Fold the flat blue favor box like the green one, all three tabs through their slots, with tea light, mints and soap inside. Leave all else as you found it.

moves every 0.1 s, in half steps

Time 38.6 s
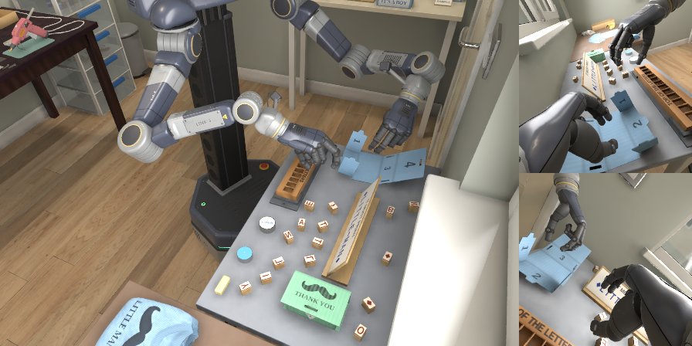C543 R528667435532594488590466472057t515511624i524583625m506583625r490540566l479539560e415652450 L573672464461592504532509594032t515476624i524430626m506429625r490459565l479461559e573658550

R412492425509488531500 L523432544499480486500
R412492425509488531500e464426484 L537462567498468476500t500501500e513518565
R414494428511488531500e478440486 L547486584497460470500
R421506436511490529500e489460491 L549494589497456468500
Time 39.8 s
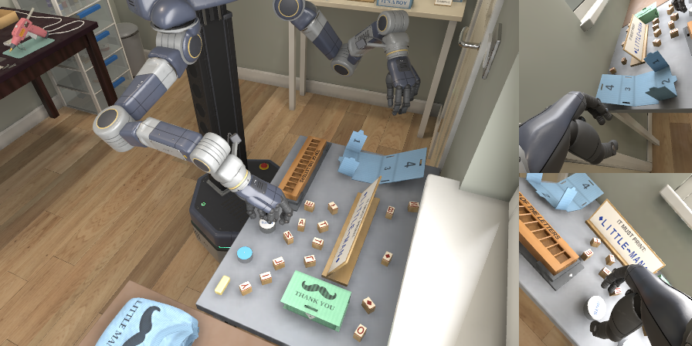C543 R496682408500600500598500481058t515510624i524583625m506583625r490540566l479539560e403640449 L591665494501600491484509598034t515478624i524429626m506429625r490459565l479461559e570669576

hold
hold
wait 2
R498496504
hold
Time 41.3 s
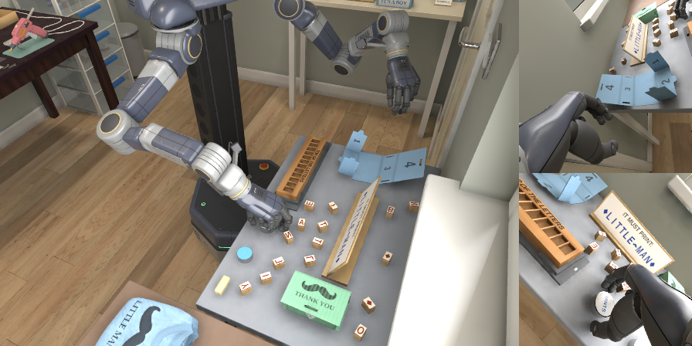C543 R495689408500600500598500481058t515510624i524583625m506583625r490540566l479539560e404644451 L591665494501600491484509598034t515478624i524429626m506429625r490459565l479461559e570669576

Rt500505500i500496500m500496500
Rt500513500i500488500m500488500
Ri500488500m500488500
Rt500501500i500499500m500499500
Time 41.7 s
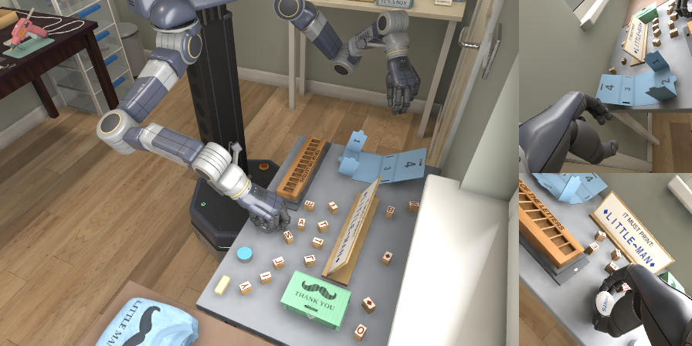C543 R495689408500600500598500481038t515520625i524572625m506573625r490540566l479539560e404644451 L591665494501600491484509598034t515478624i524429626m506429625r490459565l479461559e570669576

Rt501505499i500499499m500499499r500500499l500500499
Rt501508498i499497499m500497499r500500497l500500497
Rt501509498i499495499m500495499l501500497
Rr500500497
Rt500506499i500496500r500500497l501501497
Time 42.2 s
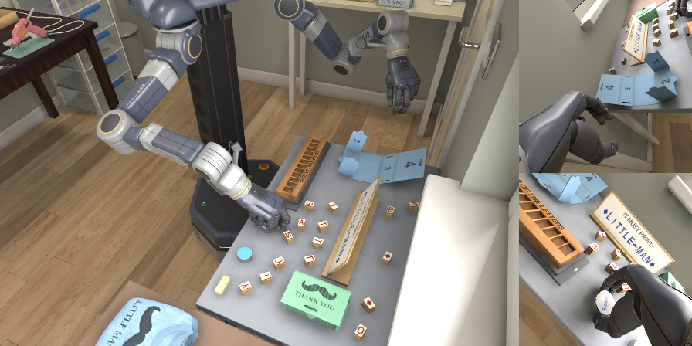C543 R495689408500600500598500481037t515522624i523573625m506574625r490540563l479539557e404644451 L591665494501600491484509598034t515478624i524429626m506429625r490459565l479461559e570669576

hold
Rr500500497l500500498
R500494502t500507499r500501497l500500498
R500474504
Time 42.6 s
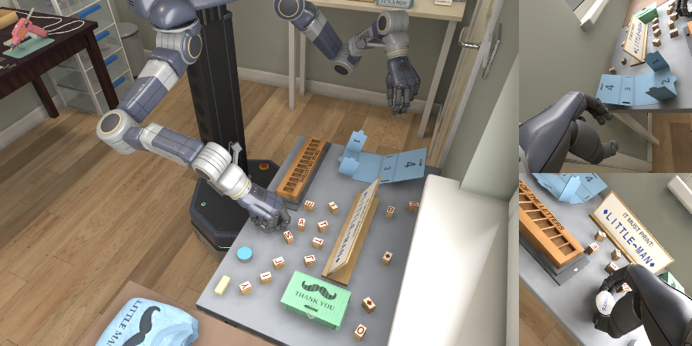C543 R495689408500600500598500481037t515522624i524573625m506574625r490540559l479539554e404644451 L591665494501600491484509598034t515478624i524429626m506429625r490459565l479461559e570669576

R503448506e499468486
R513424511r499501498l500501499
R526412519
R550418533
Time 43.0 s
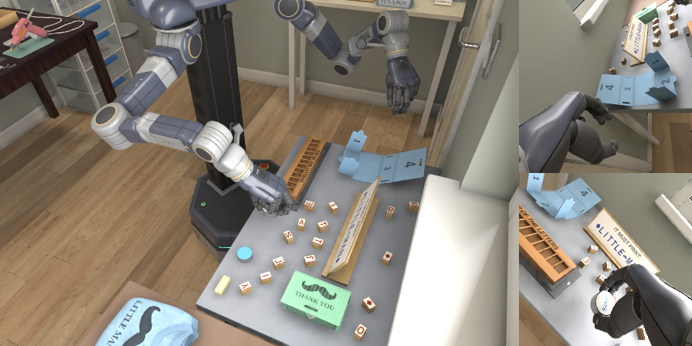C543 R498674410500600500598500481037t515522624i524573625m506574625r490541557l479541552e404636447 L591665494501600491484509598034t515478624i524429626m506429625r490459565l479461559e570669576

R573434549500498500500r500501499l500501499e545456465
R591462561500496500500e559468466
R599486566e571480469
R602496570500496500500e580484472
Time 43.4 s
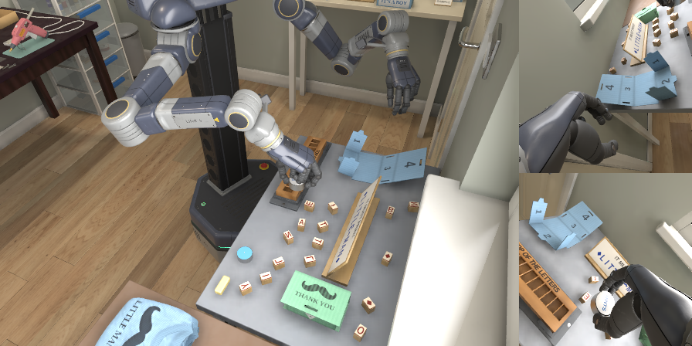C543 R514665421500600500599500483037t515522624i524573625m506574625r490542556l478541551e417629440 L592665494501600491484509598034t515478624i524429626m506429625r490459565l479461559e570669576

R601498568e588488477
R601498568500496498500e593486483
R601500568500496498500
R601500568500496498500
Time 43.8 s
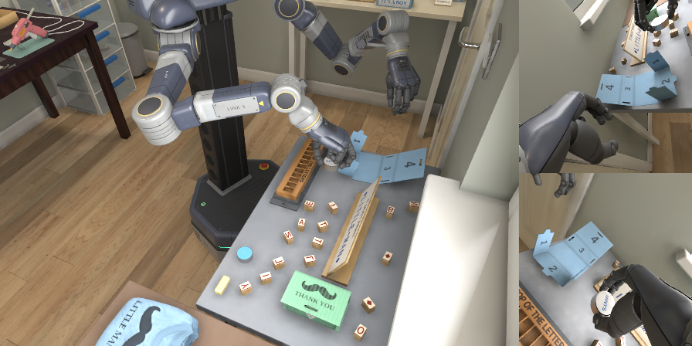C543 R540665438500600500599500486037t515522624i524573625m506574625r490542556l478542551e437625436 L592665494501600491484509598034t515478624i524429626m506429625r490459565l479461559e570669576

R599500568e605490505
R593512563500496500500e596494512
R580530554e582506518
R550556535500498498500e552524517
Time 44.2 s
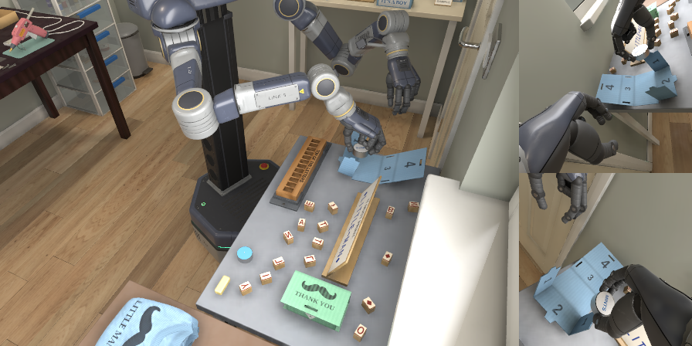C543 R561668452499600500599501489037t515522624i524573625m506574625r490542556l478542551e459625439 L592665494501600491484509598034t515478624i524429626m506429625r490459565l479461559e570669576

R522574516e519538512
R504576504e505540510
R498566502
R496548500
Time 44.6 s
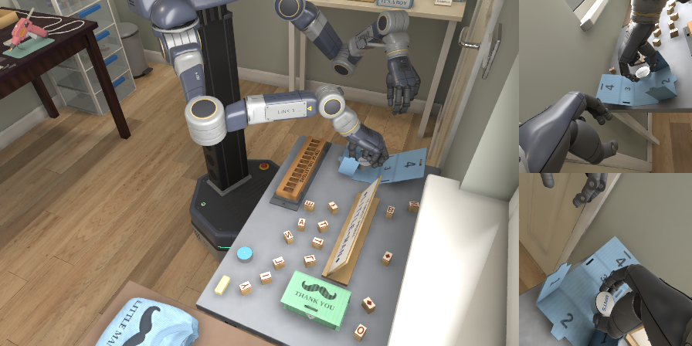C543 R564684454500600500599500489037t515522624i524573625m506574625r490542556l478542551e461632441 L592665494501600491484509598034t515478624i524429626m506429625r490459565l479461559e570669576

R496532500
R496516500
Rt500505499i500497499m500497499r500501500
Rt500502500i500499500m500499500
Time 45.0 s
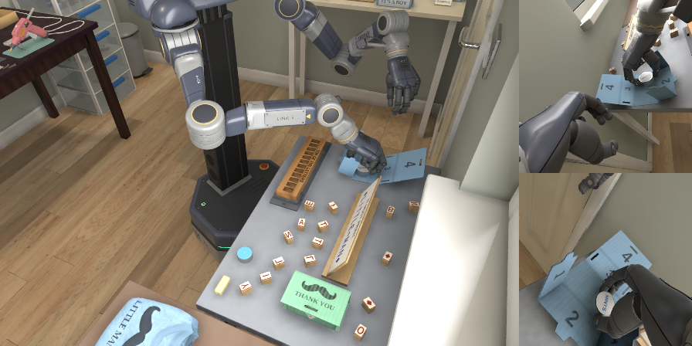C543 R564689454500600500599500489037t515522624i524572625m506574625r490542556l478542551e461635442 L592665494501600491484509598034t515478624i524429626m506429625r490459565l479461559e570669576

Rt500499500i500501500m500501500r500499500
Rt500498500i500503500m500502500r500499500
Rt500497500m500503500
Rt500498500m500502500
Rt500498500
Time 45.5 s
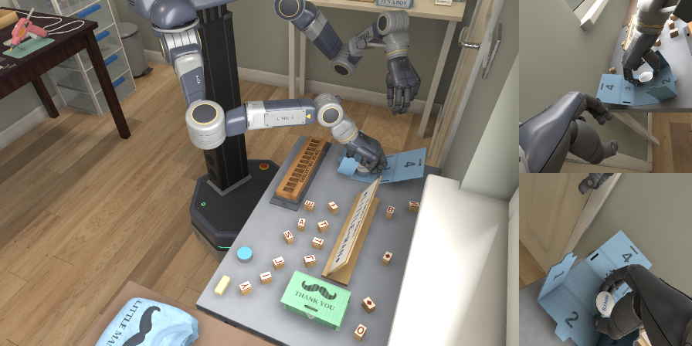C543 R564689454500600500599500489041t515520624i524575625m506576625r490542556l478542551e461635442 L592665494501600491484509598034t515478624i524429626m506429625r490459565l479461559e570669576

Rt500498500m500499500
hold
Rt500498500
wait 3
Ri500501500
hold
hold
R498470500
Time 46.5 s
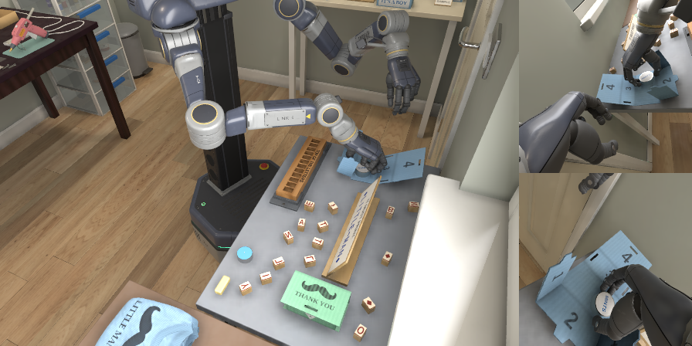C543 R564689454500600500599500489043t515518624i524576625m506576625r490542556l478542551e461635442 L592665494501600491484509598034t515478624i524429626m506429625r490459565l479461559e570669576

R498440500
R496418498r500500503l500500503e503456490
R489410493t500495500i500504500m500505500r500499503l500499503e497450488
R465420473i500505500r500499507l501498506e470462485
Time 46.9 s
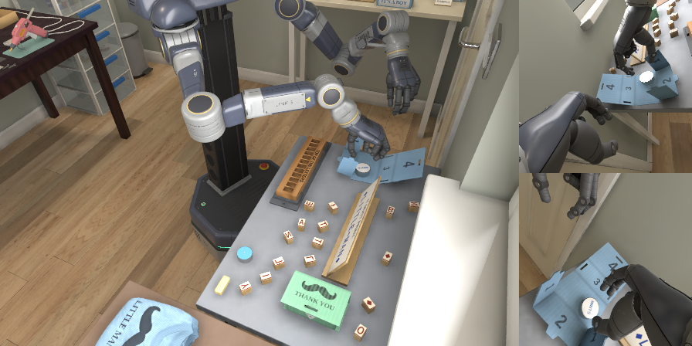C543 R563672453500600500599500489046t515517624i524577625m506577625r490541559l478541553e460627440 L592665494501600491484509598034t515478624i524429626m506429625r490459565l479461559e570669576

R437442452500502500500e444480484
R413470432500504500500m500502500l500500503e418494484
R400490422r500500502l500500502
R395498418500502500500r500500502
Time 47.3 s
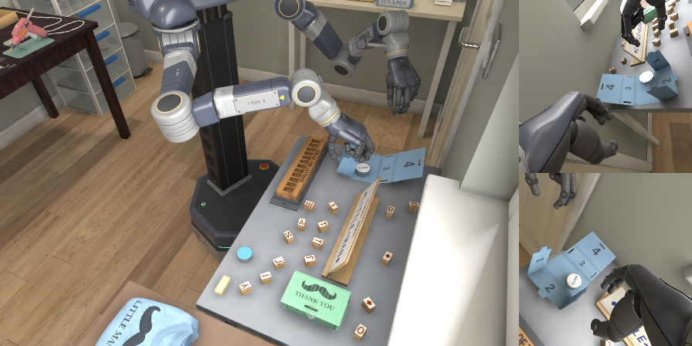C543 R546665439500600500599500487053t515513624i524581625m506581625r490540564l478540558e442625436 L592665494501600491484509598034t515478624i524429626m506429625r490459565l479461559e570669576

R395500418500504500500r500500502e406514506
R395500418e413510511
R395500418500502502500l500500501e423512516
R395500418500504502500e432512519
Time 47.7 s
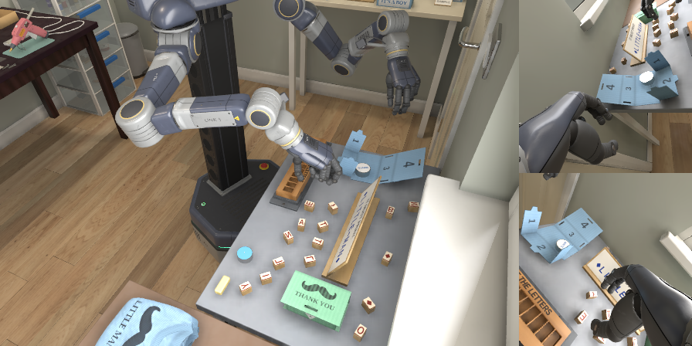C543 R523665420501600500599499485054t515513624i524581625m506581625r490540566l478539559e422628439 L592664494501600491484509598034t515478624i524429626m506429625r490459565l479461559e570669576

R395500418e440510520
R397498418500502500500e450508519
R397500418500504500500e459502516
R400508422
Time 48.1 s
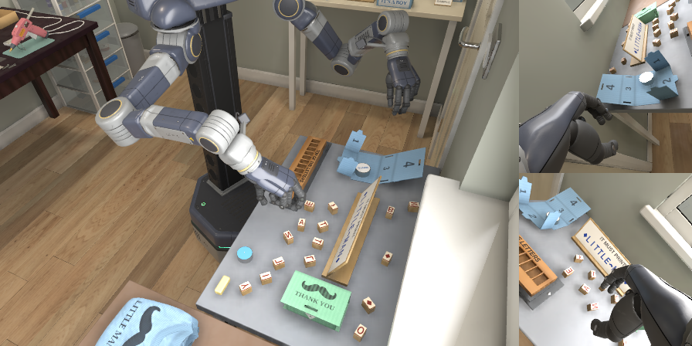C543 R503665404501600500599499483054t515513624i524581625m506581625r490540566l478539560e409630443 L591665494501600491484509598034t515478624i524429626m506429625r490459565l479461559e570669576

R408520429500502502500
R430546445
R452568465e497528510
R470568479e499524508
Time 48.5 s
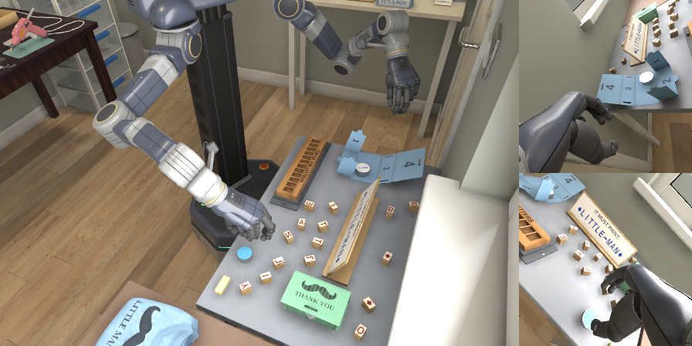C543 R484675388500600500598500482054t515513624i524581625m506581625r490540566l478539560e406635446 L591665494501600491484509598034t515478624i524429626m506429625r490459565l479461559e570669576

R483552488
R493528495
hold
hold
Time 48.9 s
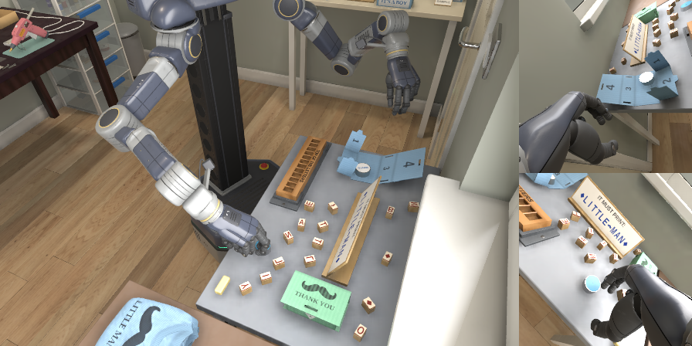C543 R482682386500600500598500482054t515513624i524581625m506581625r490540566l478539560e407638447 L591665494501600491484509598034t515478624i524429626m506429625r490459565l479461559e570669576

R500498504
R505498506
R526498515
R549498525500498500500
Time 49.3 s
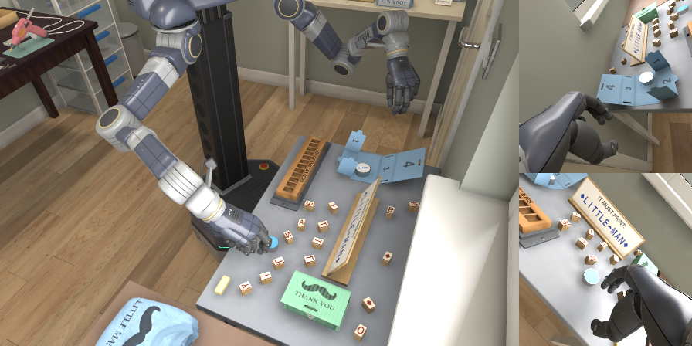C543 R483682387500600500598500481054t515513624i524581625m506581625r490540566l478539560e407638447 L591665494501600491484509598034t515478624i524429626m506429625r490459565l479461559e570669576

R555498529
R551498529500498500500
R530498519
hold
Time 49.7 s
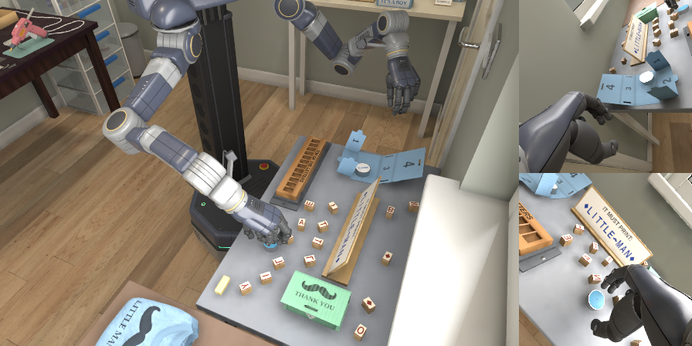C543 R494682393499600500599501483054t515513624i524581625m506581625r490540566l478539560e411639445 L592665494501600491484509598034t515478624i524429626m506429625r490459565l479461559e570669576

hold
hold
R504502502500514500500e496496500
R511508505498528500500
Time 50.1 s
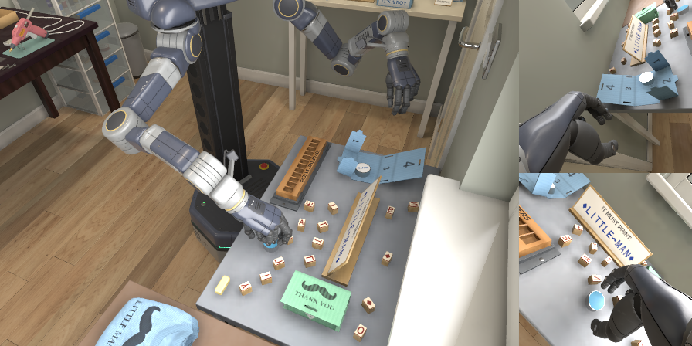C543 R495683393500600501598500479054t515513624i524581625m506581625r490540566l478539560e410639445 L591665494501600491484509598034t515478624i524429626m506429625r490459565l479461559e570669576

R511512507498532498500
R509516505500528498500
R504522504500516500500
R502528504e502506502
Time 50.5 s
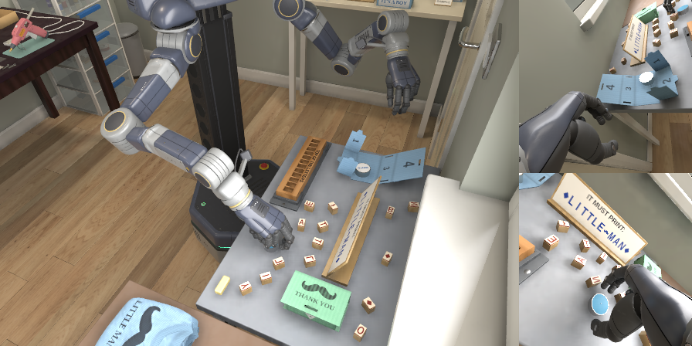C543 R497686394500600500592500460054t515513624i524581625m506581625r490540566l478539560e409641447 L591665494501600491484509598034t515478624i524429626m506429625r490459565l479461559e570669576

R500520502
hold
hold
Rt500505500i499496500m500496500
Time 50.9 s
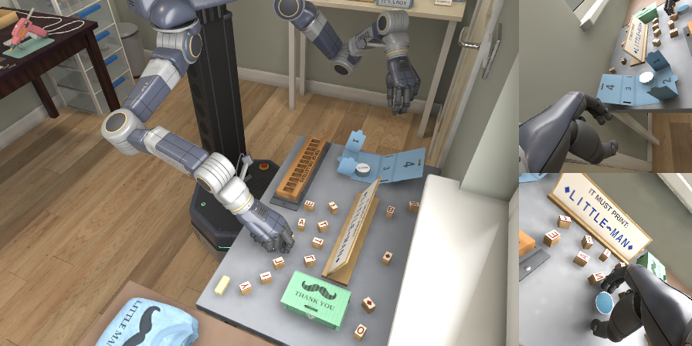C543 R497689394500600500592500460054t515513624i524581625m506581625r490540566l478539560e409641447 L591665494501600491484509598034t515478624i524429626m506429625r490459565l479461559e570669576

Rt500512500i499488500m500488500
Ri500488500m500488500
Rt501500500i501500500m501500500
Rt501504500i500500499m500500499r500500499l501500499
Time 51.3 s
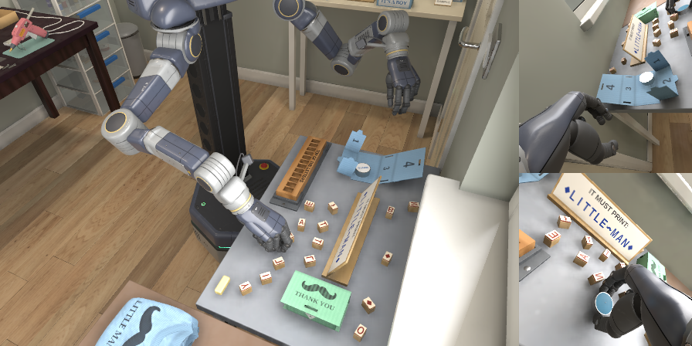C543 R497689394500600500592500460038t515521624i524573625m506573625r490540566l478539560e409641447 L591665494501600491484509598034t515478624i524429626m506429625r490459565l479461559e570669576

Rt501508499i499497499m500497499r500500497l501500497
hold
Rr500500497l501500497
Rt500507499i500496500m500496499r500500497
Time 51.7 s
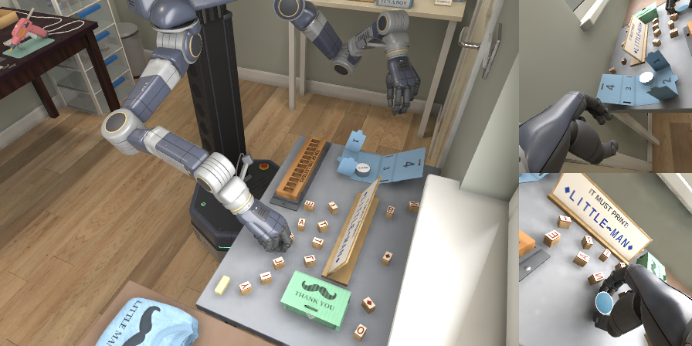C543 R497689394500600500592500460033t516524624i523571625m506572625r490540562l479540556e409641447 L591665494501600491484509598034t515478624i524429626m506429625r490459565l479461559e570669576

Rr500500497l500500498
Rr500500497l500500498
Rm500496499r500500497l500500498
hold
Rr500501498l500501498
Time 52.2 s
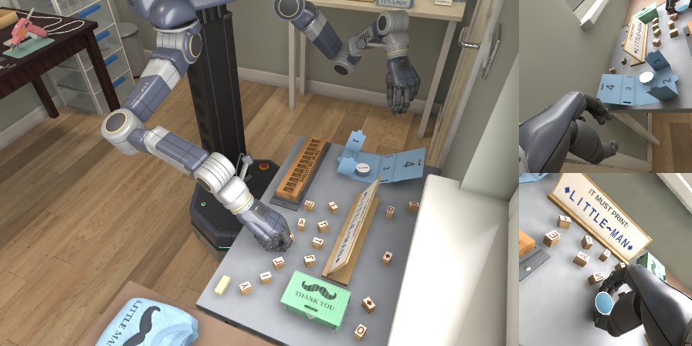C543 R497689394500600500592500460033t515524624i524571625m506571625r491540558l479540553e409641447 L591665494501600491484509598034t515478624i524429626m506429625r490459565l479461559e570669576

R500498504
hold
Rr499501499l500501499
hold
hold
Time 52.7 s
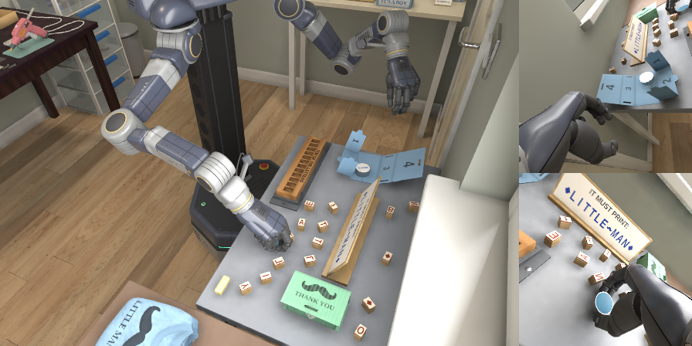C543 R497689394500600500592500460033t515524624i524571625m506571625r490541557l478541552e409641447 L591665494501600491484509598034t515478624i524429626m506429625r490459565l479461559e570669576

R500472502r500501499
R505442506
R513420513
R525410526e506452481
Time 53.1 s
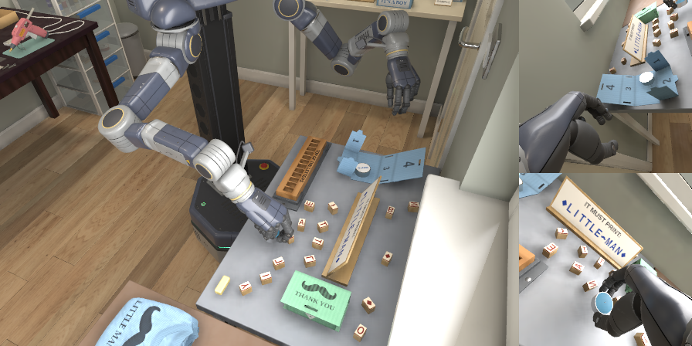C543 R498681394500600500592500460033t515524624i524571625m506571625r490542556l478541551e409637445 L591665494501600491484509598034t515478624i524429626m506429625r490459565l479461559e570669576

R547418547500496500500e518452478
R567436568500492500500e534464476
R581464582500490500500e546478477
R588486590500490500500e554486478
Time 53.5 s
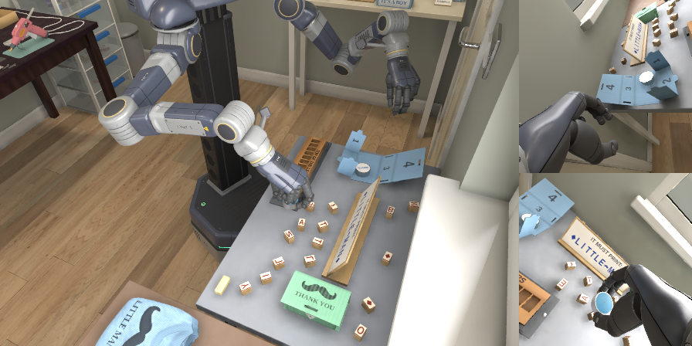C543 R512665409500600500594500465033t515524624i524571625m506571625r490542556l478541551e415628441 L591665494501600491484509598034t515478624i524429626m506429625r490459565l479461559e570669576

R588498592500490500500e562490480
R588500592500488500500e567496483
R588498592500488498500e577496486
R588500592500488498500e579490488
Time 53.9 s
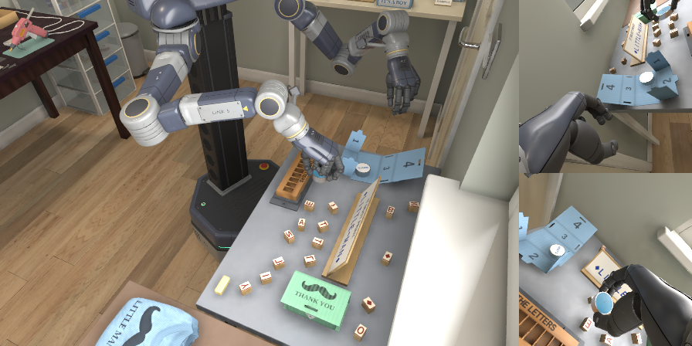C543 R529664426500600500596500472033t515524624i524571625m506571625r490542556l478541551e429626437 L592664494501600491484509598034t515478624i524429626m506429625r490459565l479461559e570669576

R588500592500488500500e590490493
R588498592500488500500e592490499
R588498592500488498500e595494506
R588500590500490498500e598496514
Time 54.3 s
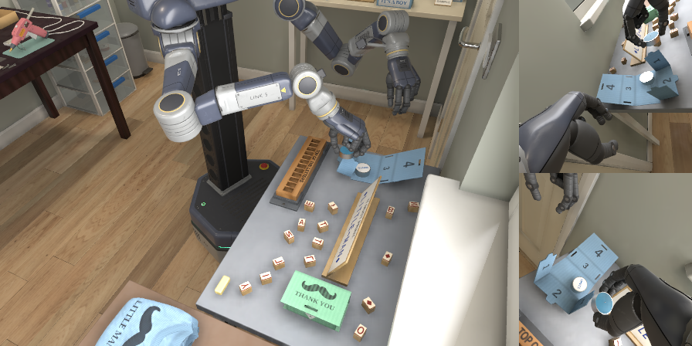C543 R551665449500600500598500482033t515524624i524571625m506571625r490542556l478541551e450624437 L592665494501600491484509598034t515478624i524429626m506429625r490459565l479461559e570669576

R583510584500488500500e595496521
R572526575500488500500
R547550551
R523572526
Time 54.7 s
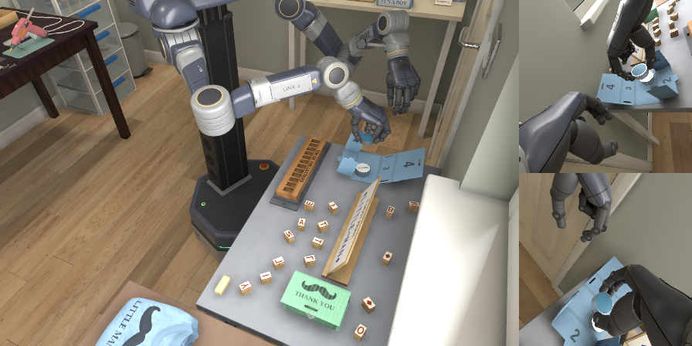C543 R567671465499600500599501489033t515524624i524571625m506571625r490542556l478541551e467626442 L592665494501600491484509598034t515478624i524429626m506429625r490459565l479461559e570669576

R505578510e503540510
R498572502e495534507
R496552500e499526506
R496532500
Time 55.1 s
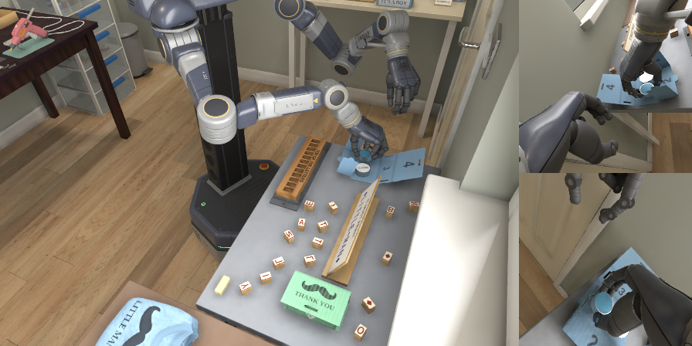C543 R568687467499600500599501489033t515524624i524571625m506571625r490542556l478541551e467633444 L592665494501600491484509598034t515478624i524429626m506429625r490459565l479461559e570669576

R498516500
Rt500506499m500497499
Rt500502500i500499500m500499500
Rt500499500i500501500m500501500
Rt500498500i500502500m500502500
Rt500497500i500503500m500503500
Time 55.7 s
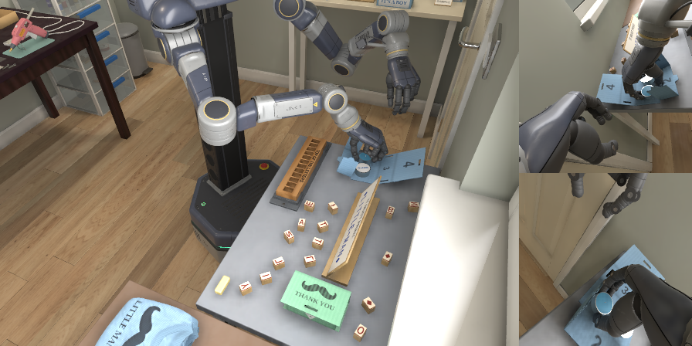C543 R568689467500600500599500489035t515523624i524572625m506572625r490542556l478541551e467635444 L592665494501600491484509598034t515478624i524429626m506429625r490459565l479461559e570669576

Rt500498500
Rt500498500m500501500
Rt500498500m500499500
hold
Rt500498500
hold
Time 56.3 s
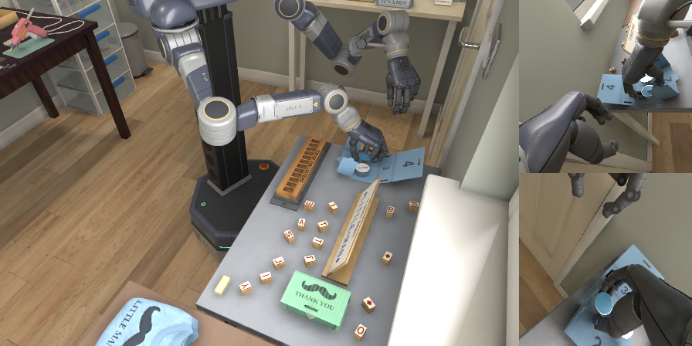C543 R568689467500600500599500489039t515521624i524574625m506574625r490542556l478541551e467635444 L592665494501600491484509598034t515478624i524429626m506429625r490459565l479461559e570669576

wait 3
R496498500
Rt501499500
hold
R498500500
hold
R498494500
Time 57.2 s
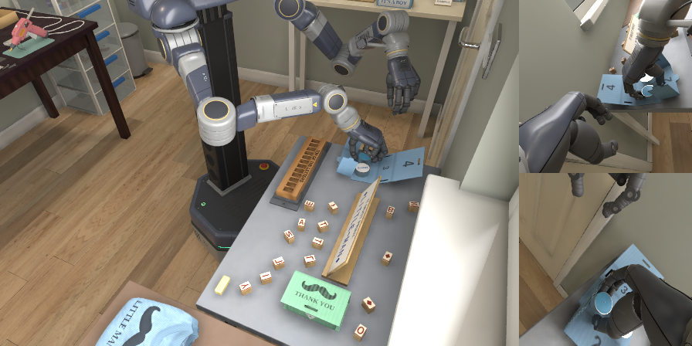C543 R568689466500600500599500489039t516520624i524574625m506574625r490542556l478541551e467635444 L592665494501600491484509598034t515478624i524429626m506429625r490459565l479461559e570669576

R498470500t500500501
R498440500r500499502l500499502
R496416498t499500500m500501500r500499504l501497503e501456490
R489408493t499503500i500497500m500498500r500498509l501498508e497452488
